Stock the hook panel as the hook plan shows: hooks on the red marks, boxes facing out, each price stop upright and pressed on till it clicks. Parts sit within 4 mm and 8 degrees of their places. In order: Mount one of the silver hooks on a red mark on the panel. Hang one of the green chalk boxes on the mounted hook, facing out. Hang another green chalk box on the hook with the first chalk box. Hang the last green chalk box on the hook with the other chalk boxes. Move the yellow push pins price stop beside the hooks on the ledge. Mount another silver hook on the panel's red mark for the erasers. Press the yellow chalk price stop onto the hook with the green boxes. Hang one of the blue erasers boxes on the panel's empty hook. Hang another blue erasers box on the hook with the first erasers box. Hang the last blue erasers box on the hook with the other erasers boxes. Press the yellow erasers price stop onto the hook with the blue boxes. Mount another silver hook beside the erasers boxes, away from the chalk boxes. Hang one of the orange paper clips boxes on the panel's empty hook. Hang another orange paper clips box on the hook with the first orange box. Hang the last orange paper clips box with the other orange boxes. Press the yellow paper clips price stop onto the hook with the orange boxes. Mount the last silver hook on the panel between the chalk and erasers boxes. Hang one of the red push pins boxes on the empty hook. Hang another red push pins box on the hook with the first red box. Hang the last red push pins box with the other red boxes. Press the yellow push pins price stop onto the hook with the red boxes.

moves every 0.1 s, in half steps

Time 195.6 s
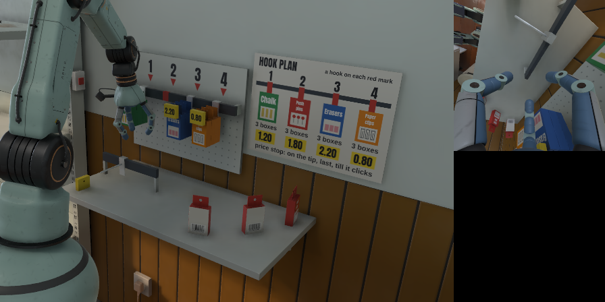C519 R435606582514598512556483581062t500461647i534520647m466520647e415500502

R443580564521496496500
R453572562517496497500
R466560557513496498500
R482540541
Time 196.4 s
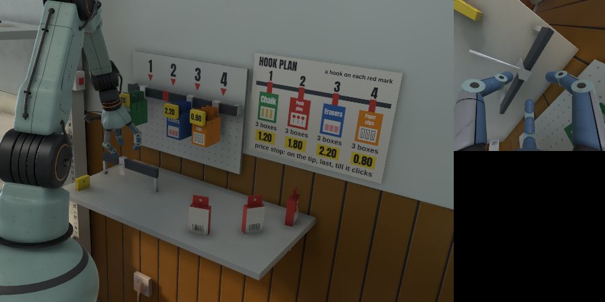C519 R423624599516596524553471580062t500461647i534520647m466520647e413507519

hold
R501512504500498500500t500505500i496497500m504497500
R503524507500496500500
R504532509t500505500i496497500m504497500
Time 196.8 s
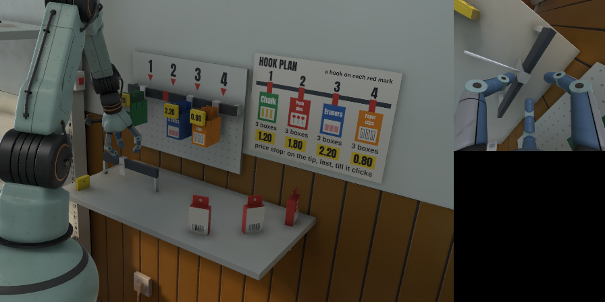C519 R424628600516596525551471581054t500465647i531518647m469517647e413508520

R504534509t500501500m502499500
R505528507t500506499i493496498m508496498
R503518505t500503499i497498499m503498499
R502508502t500507498i491495497m509495497
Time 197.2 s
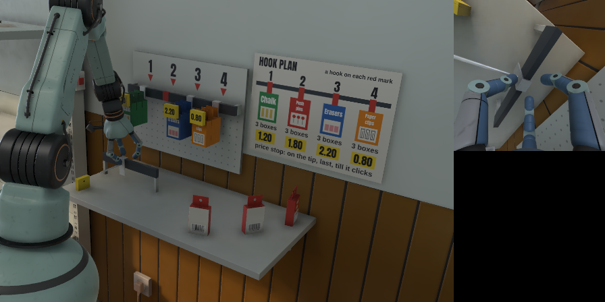C519 R424633602516596525551471581044t500470646i526515645m474515645e413511525

Rt500499501i502501501m498501501
hold
Rt500496502
Rt500497501i497499501m503499501
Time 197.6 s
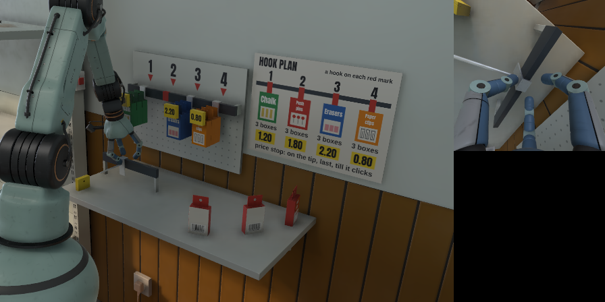C519 R425633602516596525551471581045t500470646i527516646m473515646e413511525

hold
Rt500498500i496498500m504498500
Ri495497500m505497500
Ri495497500m505497500
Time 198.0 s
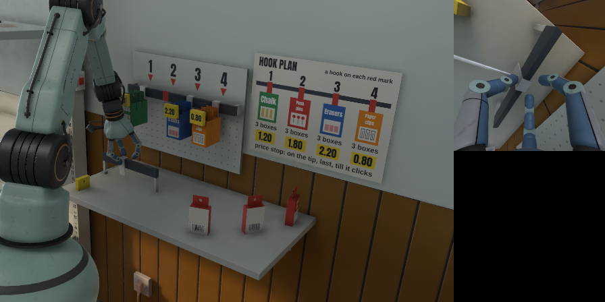C519 R425633602516596525551471581037t500470646i522513647m478513647e413511525

Rt500498501
Ri495497500m505497500
Ri495497500m505497500
Ri495497500m505497500
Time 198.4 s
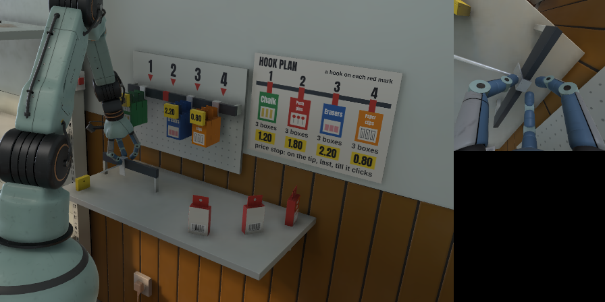C519 R424633601516596525551471581029t500470646i516510647m484509647e413511525

Ri495497500m505497500
Ri495497500m505497500
Ri495497500m505497500
Ri495497500m505497500
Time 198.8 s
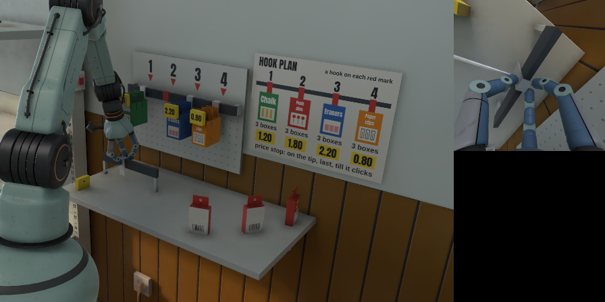C519 R424633601516596525551471581020t500470646i511506647m490506647e413511525

Ri495497500m505497500
Ri495497499m505497499
Rt500500501i498499499m502499499
Rt500505499i492495495m508495495
Rt500510497i487492491m514492491
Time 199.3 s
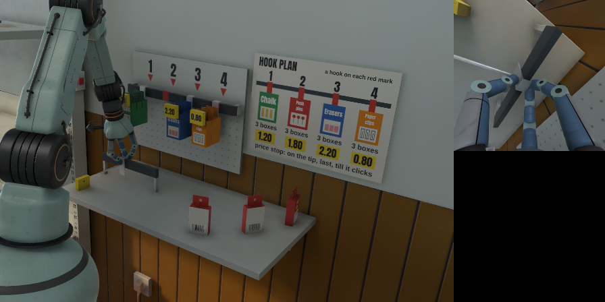C519 R424633601516596525551471581013t500472646i507504647m494504647e413511525

Rt500513495i483490488m517490488
hold
R500498500
R500486500
R500472500
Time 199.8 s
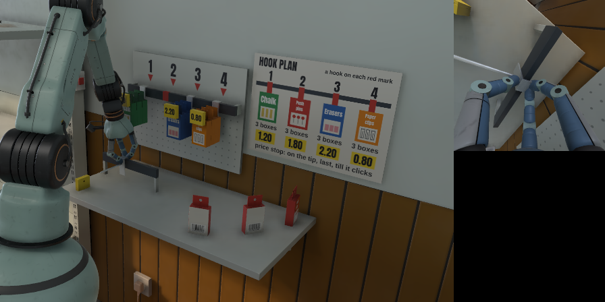C519 R425632602516596524551471581011t500473645i506503646m495503646e413511525

R500464500
R500460498
R500462488502496498500
R505462476505494497500
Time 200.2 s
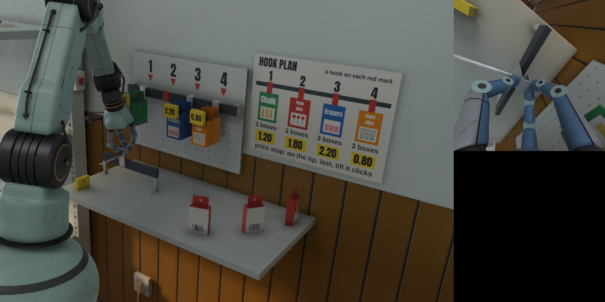C519 R425624600516595525550470581011t500473646i506503646m495503646e413507519

R513456464505490497500
R523444456504488499500
R539424457502486498500
R554410466500486500500
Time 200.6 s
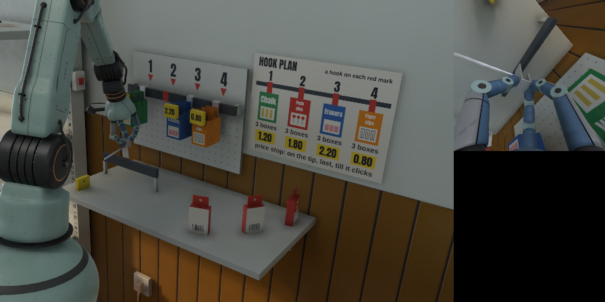C519 R430612592515594530543466584010t500472646i506503645m495503646e414500504

R561402492498490502500
R562398518495498503500
R555402541493504505500
R552404557491510504500
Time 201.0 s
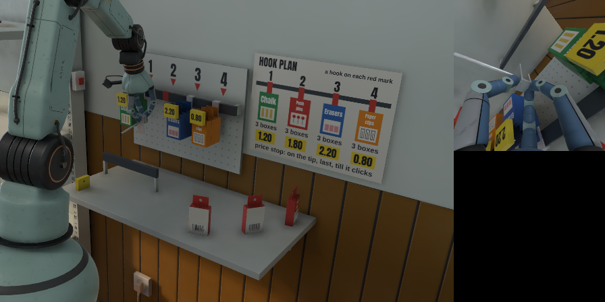C519 R442590594512595528541469586010t500472646i506503645m495503646e415499498

R550410567491514502500
R547420572493514503500
R541436569494512501500
R536454564496510499500
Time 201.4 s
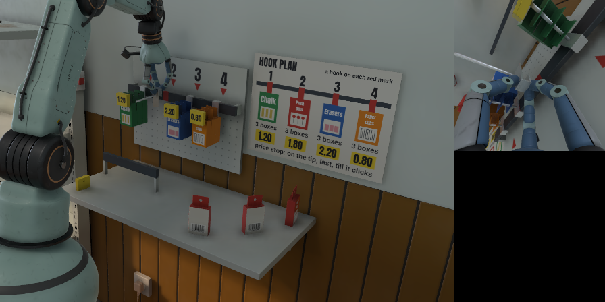C519 R452572608512597522549475583010t500472646i506503645m495503646e420505512

R526476546498506500500
R517492528500504500500
R508498512
hold
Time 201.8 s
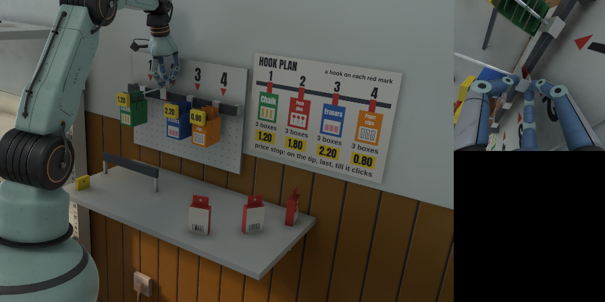C519 R456569615512597520552476582010t500472646i506503645m495503646e422509520

hold
hold
hold
R503502505
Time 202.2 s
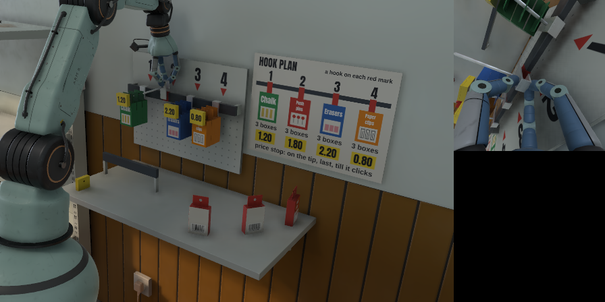C519 R456569615513597520552476582010t500472646i506503645m495503646e422509519

R505504507498502502500
R506506509
R506506509
R505506507
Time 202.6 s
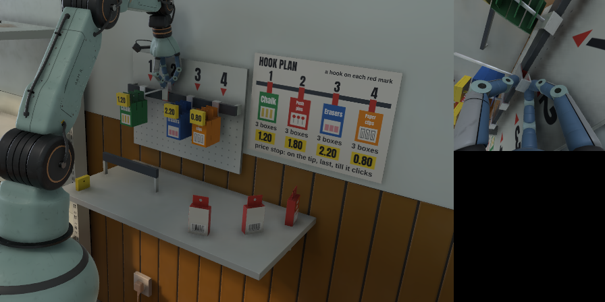C519 R458570617512597519553477582010t500472646i506503645m495503646e423511522

R501508504
R500510502
R500510502
R500510500
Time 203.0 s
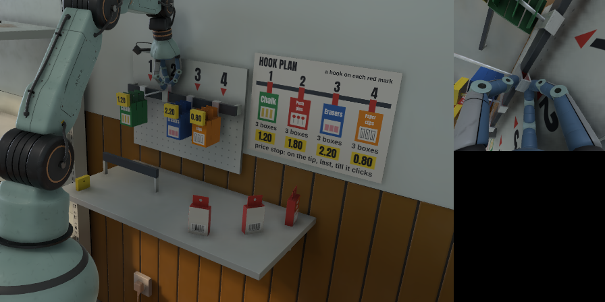C519 R458572617512597519553477582010t500472646i506503645m495503646e423511523

R500512500502500500500
R500512500
R500510500
R500512500
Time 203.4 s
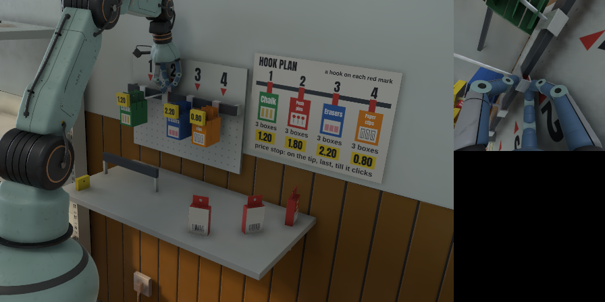C519 R458575617512597520553477582010t500472646i506503645m495503646e423511522

R500512500
R500510500502500498500
R500512500
R500512500
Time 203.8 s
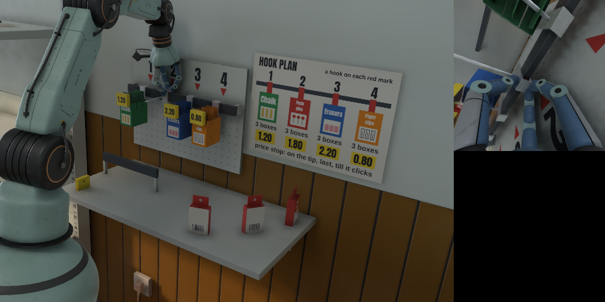C519 R458577617513597521553476581010t500472646i506503645m495503646e423511522

R500512500
hold
hold
R502502500
hold
R502502498
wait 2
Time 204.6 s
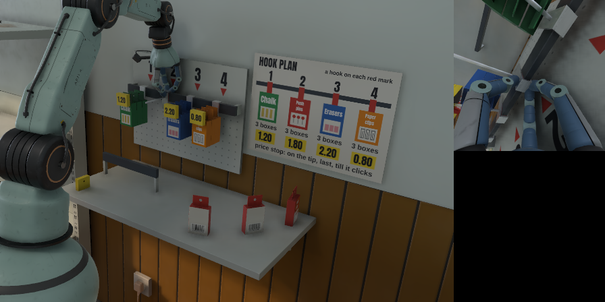C519 R458578617513597521553475581010t500473645i506503646m495503646e423511522

R500500498502500498500t500511496i485492490m515491490
R499500496505500497500t500509498i492496494m507496494
R498498491509500494500t500504500i506504499m493504499
R494492489512500492500t500500501i516509501m483509501
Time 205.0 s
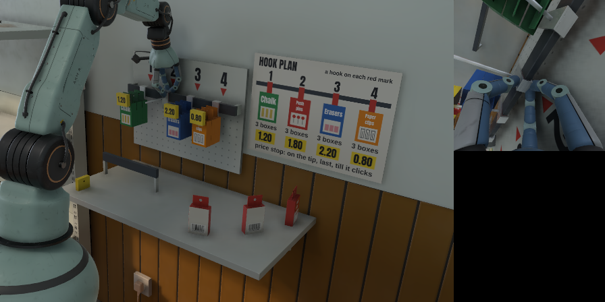C519 R457578617515596525552471580013t500474646i507506645m494506645e422509519

R491478484i518509501m481508501
R491466476502502500500i517507501m483507501
R500466449499506506500i508503500m492504500
R510472418498512512500i501500500m499501500
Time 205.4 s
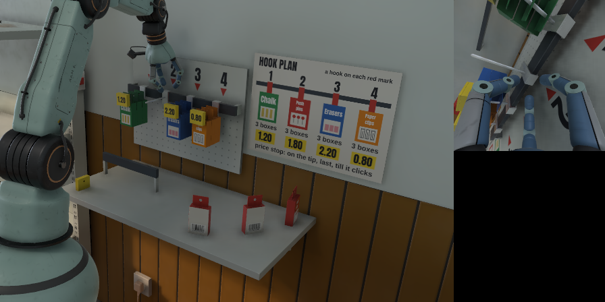C519 R456572610516595527554468578040t500473646i525514646m475514646e420504511

R523484392499518516500
R534496380496522520500
R541506376494524519500
R542516380494524519500
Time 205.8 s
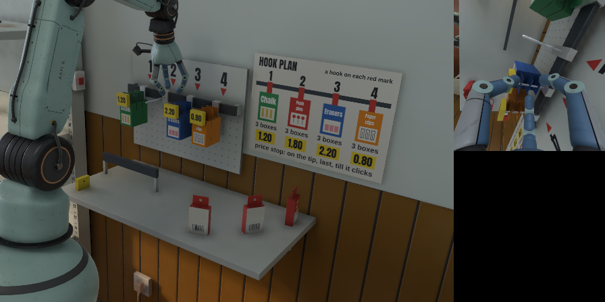C519 R463571586508597524568477569038t500473646i524513646m476514646e417498495

R544526382494522521500
R547534385492522521500
R552546392490522518500
R555558397490520518500
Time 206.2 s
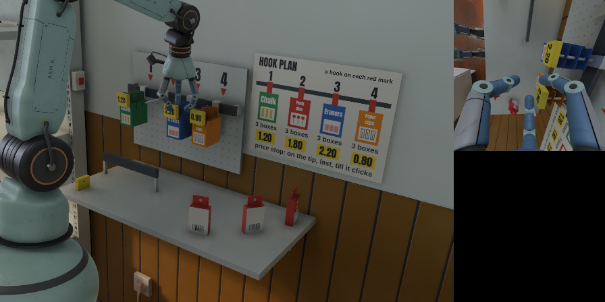C519 R472578561496598520581491558038t500473646i524513646m476514646e416496487

R555566405490520518500
R557572407490520518500
R557578409488520518500
R556580411488520520500
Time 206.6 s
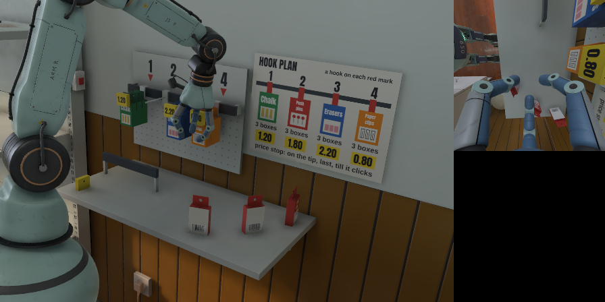C519 R484593540485598515589507545038t500473646i524513646m476514646e424498490

R555582415488518520500
R555582419488518518500
R546576430489516514500
R538568442489512512500
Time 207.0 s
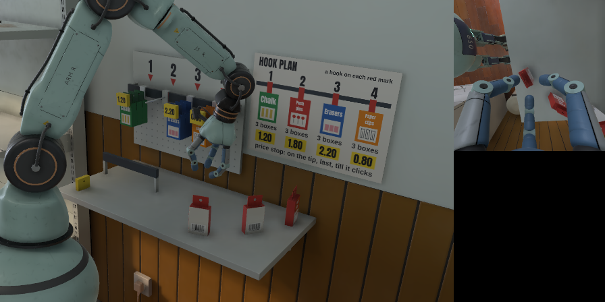C519 R495611523473596511592523532038t500473646i524513646m476514646e442505493

R524550462492508509500
R512532478
R504516491498502500500
hold
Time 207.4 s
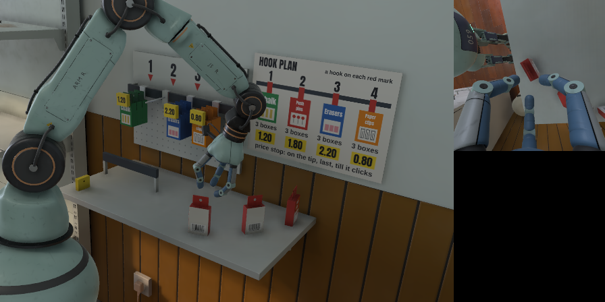C519 R498618517469595509592528527038t500473646i524513646m476514646e449509494

hold
hold
R496510501500498500500t500510500i491495500m509494500
R494522501500494500500t500503499i497498499m503498499
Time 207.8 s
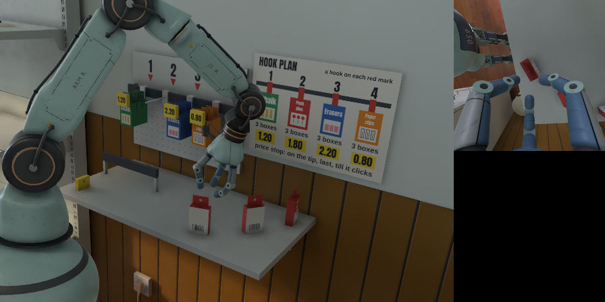C519 R498619517469595509592528527035t500475647i522512646m478513646e449509494

R491530502t500503500i497499500m503499500
R491532502t500504500i496498500m504498500
R491526502t500504501i497499501m503498501
R494518501t500504500i496498500m503498500
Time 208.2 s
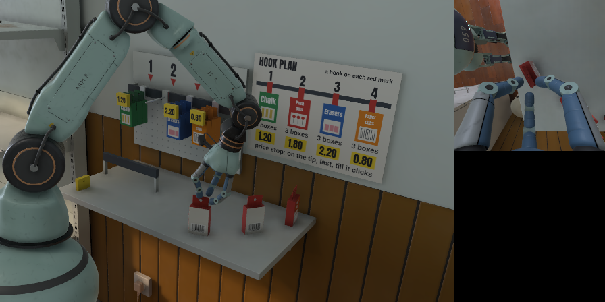C519 R496625517469595508591528529023t500481647i517510647m483510647e451510495

Rt500502499i497498499m502498499
Rt500506497i492495496m508496496
R500500500t500502499i498499499m502499499
Rt500504499i495497498m506497498
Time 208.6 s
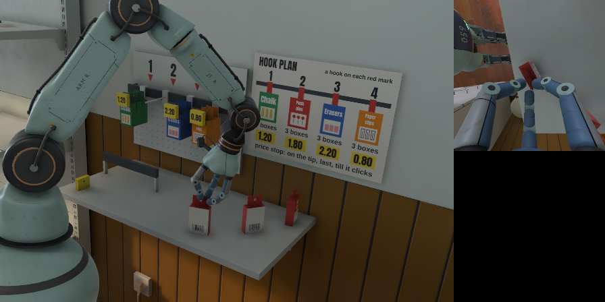C519 R496627517469595508592528529011t500486645i511507644m488507644e452510495

Rt500501502i500500502m500500502
hold
Rt500502501i499500502m500500502
Rt500504500i497498501m503498501
Rt500505500i496498500
Rt500504500i496497500m504497500
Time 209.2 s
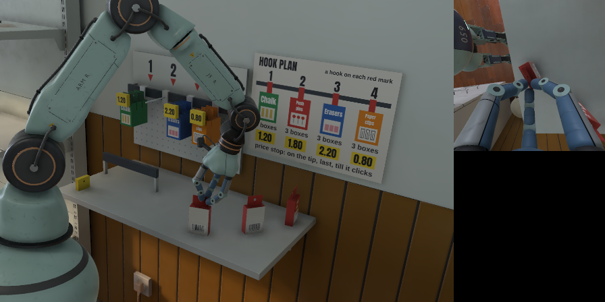C519 R496627517469595508592528529005t500490646i509506647m490506647e452510495

Rt500501500i499500500m505497500
Rt500499500m505497500
Rt500502499i497498498m502500499
Rt500506497i492495495m506497495
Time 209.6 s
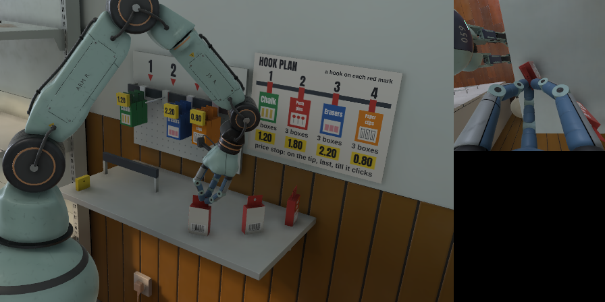C519 R496626517469595508592528529003t500490647i509506647m493503648e452510495

Rt500510495i487492492m511494492
Rt500511494i485491491m514493491
R500498500500498500500
R497484504502496500500m513494492
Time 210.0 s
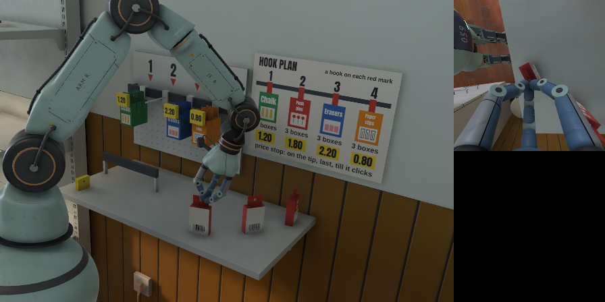C519 R496626517469595508591528530000t500493646i508505646m494503646e452510495

R494468509503488496500
R474456528508466489500
R454450548511444484500
R439448561512428480500
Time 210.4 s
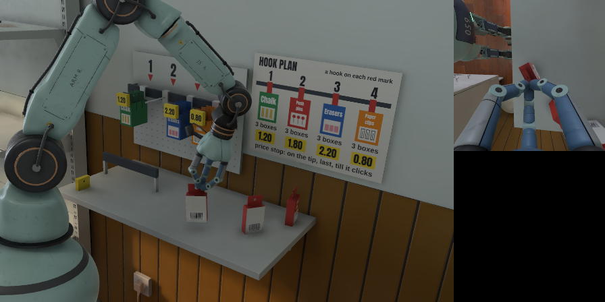C519 R490618523474596506583519552000t500493646i508505646m494503646e442505495

R432450566512418478500
R429452570510414480500
R429454572508414481500
R429456572505414485500
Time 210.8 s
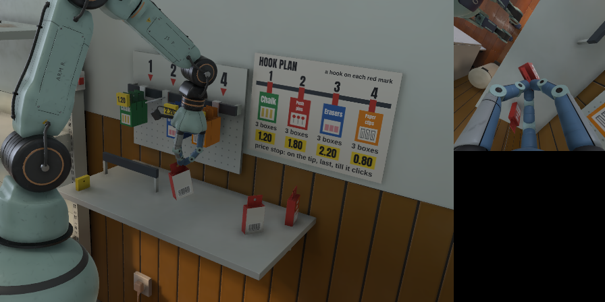C519 R476607538489599501537504593000t500493646i508505646m494503646e424499493

R429456572501414486500
R428456574499412485500
R428458574496414487500
R430458574492414488500
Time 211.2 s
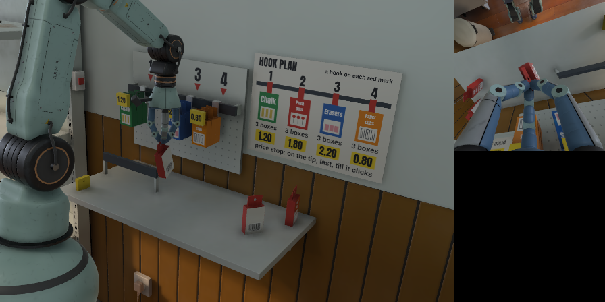C519 R462599552500600496480504598000t500493646i508505646m494503646e417497491

R432458574490414490500
R434458579485414491500
R435460581483418493500
R438460588479418494500i485492491m512495493
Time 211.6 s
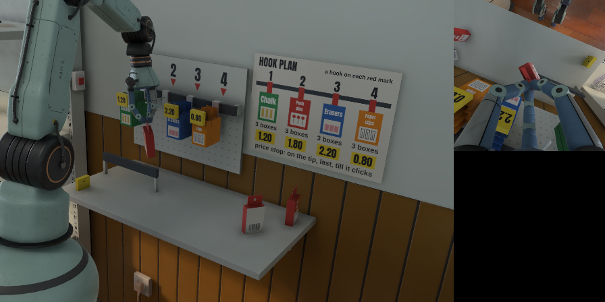C519 R446589570514598490422518560000t500493646i508505646m494503646e415499498

R445462591477420493500
R460470588479432494500
R476478579480448496500
R491488557486466497500
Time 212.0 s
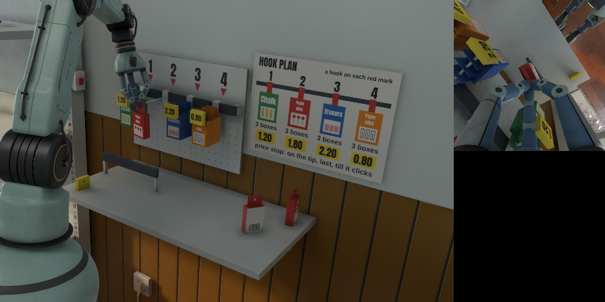C519 R438582587525596484405527515000t500493646i507505646m494503646e414505514

R501498535494482499500
R506500513
R504500503500500500500
R502500500
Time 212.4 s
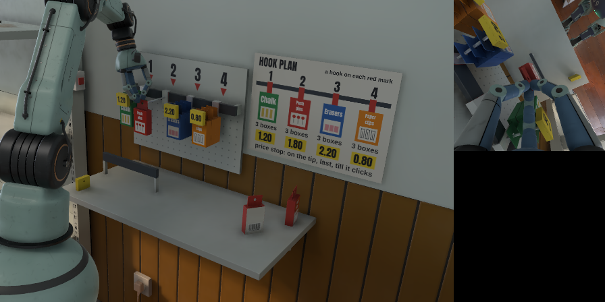C519 R437581593528595483404528502000t500493646i507505646m494503646e414507519

hold
hold
hold
R502500502498498500500
R503500505494496501500
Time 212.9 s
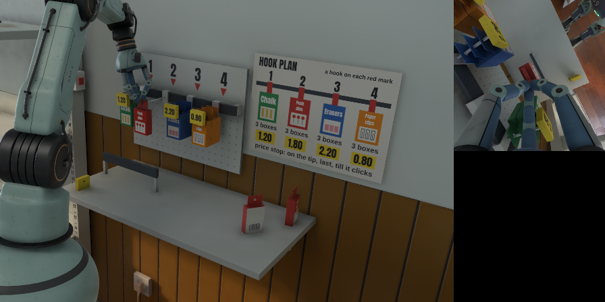C519 R438581593528594483404528501000t500493646i507505646m494503646e414507519

R506500511494496501500
R511500516496498499500
R512500521
R514498523503500496500
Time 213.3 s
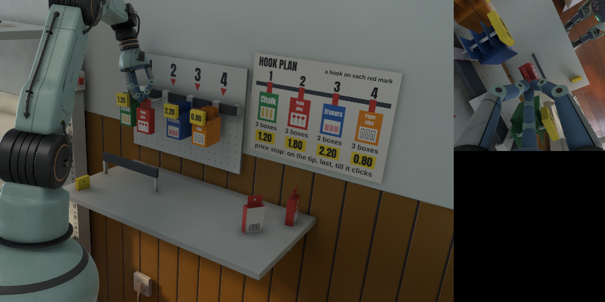C519 R440581597528594480404528499000t500493646i507505646m494503646e414510524

R519498530512500492500
R524498535521500486500
R525500538528500483500
R525500540530500481500
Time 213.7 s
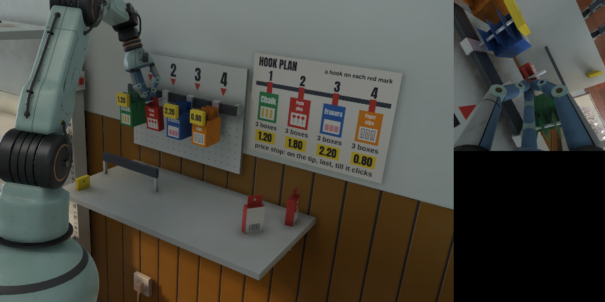C519 R445581604536593492407536503000t500493646i507505646m494503646e414510524

R522498535525500485500
R515500525519498487500
R511500518512498492500
R507500514507500495500
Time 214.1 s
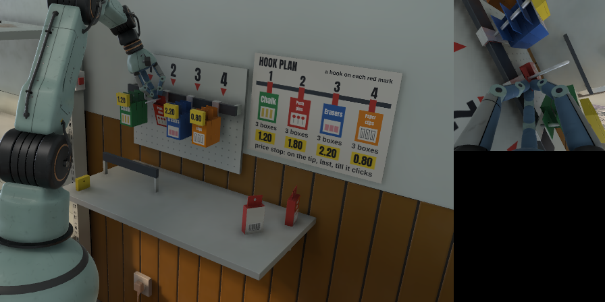C519 R449581611544589505411544508000t500493646i507505646m494503646e414509522

hold
hold
Rt499510495m512496494
hold
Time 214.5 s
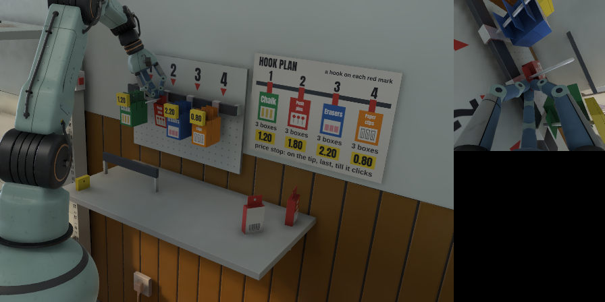C519 R449580612545589506411545509000t500493646i507505646m494503646e414509522

Rt499508496i488494493m509497495
Rt500502499i496498498m503499498
Rt500499500i501500500m499500500
Rt500496500i503501500m497501500
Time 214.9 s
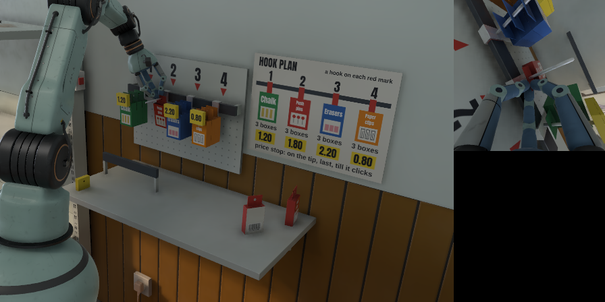C519 R449580612545589506411545509001t500492646i508506647m493503646e414509522

Rt500495500i504502500m496502500
hold
Rt500498500i502501500m497502500
hold
